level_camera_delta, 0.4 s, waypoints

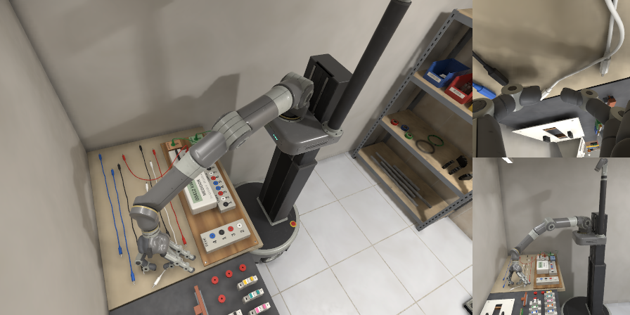R -177 1065 311, 15 90 -42, 99 -14 8, 25, tips 0 -25 158, 30 123 159, 0 23 160, -30 124 157. Base. Camera 1952, 8 76 64, 99 -11 0

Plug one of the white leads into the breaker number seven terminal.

R500483500500500500501t500499500i500502498m500500500r500500500 B500500500
